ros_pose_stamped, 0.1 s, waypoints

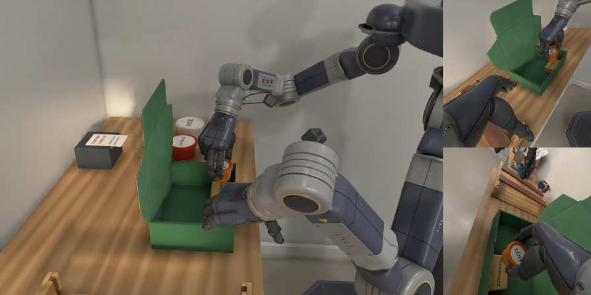R 489 9 131, 0 0 -100, 37 93 0, 43, tips 15 12 124, 24 69 126, 7 71 126, -10 43 56, -22 42 51. L 430 283 191, -17 -30 -94, -87 49 0, 96, tips 15 12 123, 21 -106 124, 4 -106 125, -13 -107 122, -28 -104 102. Base. Camera 458 761 608, 4 -87 -48, -100 -5 2
right_pose: {position: {x: 0.4885, y: 0.0085, z: 0.1305}, orientation: {x: -0.188, y: -0.982, z: 0.001, w: 0.002}}
right_gripper: {position: 0.0433}
right_thumb: {thumb_x: 0.0152, thumb_y: 0.0117, thumb_z: 0.1243}
right_index: {index_x: 0.0236, index_y: 0.0692, index_z: 0.1255}
right_middle: {middle_x: 0.0065, middle_y: 0.0709, middle_z: 0.1257}
right_ring: {ring_x: -0.0099, ring_y: 0.0431, ring_z: 0.0559}
right_little: {little_x: -0.0217, little_y: 0.0415, little_z: 0.0506}
left_pose: {position: {x: 0.4299, y: 0.2825, z: 0.1911}, orientation: {x: 0.496, y: -0.850, z: 0.089, w: 0.151}}
left_gripper: {position: 0.0960}
left_thumb: {thumb_x: 0.0151, thumb_y: 0.0120, thumb_z: 0.1231}
left_index: {index_x: 0.0211, index_y: -0.1057, index_z: 0.1242}
left_middle: {middle_x: 0.0040, middle_y: -0.1062, middle_z: 0.1253}
left_ring: {ring_x: -0.0125, ring_y: -0.1069, ring_z: 0.1215}
left_little: {little_x: -0.0281, little_y: -0.1044, little_z: 0.1022}
base: {forward: 0.0000, left: 0.0000, turn_left: 0.000}

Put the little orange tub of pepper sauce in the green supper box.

right_pose: {position: {x: 0.4891, y: 0.0656, z: 0.1182}, orientation: {x: -0.213, y: -0.977, z: 0.002, w: 0.000}}
right_gripper: {position: 0.0289}
right_thumb: {thumb_x: 0.0161, thumb_y: 0.0232, thumb_z: 0.1240}
right_index: {index_x: 0.0228, index_y: 0.0626, index_z: 0.1242}
right_middle: {middle_x: 0.0060, middle_y: 0.0643, middle_z: 0.1241}
right_ring: {ring_x: -0.0102, ring_y: 0.0425, ring_z: 0.0561}
right_little: {little_x: -0.0214, little_y: 0.0415, little_z: 0.0506}
left_pose: {position: {x: 0.4302, y: 0.2822, z: 0.1913}, orientation: {x: 0.498, y: -0.850, z: 0.087, w: 0.150}}
base: {forward: -0.0002, left: 0.0001, turn_left: 0.000}
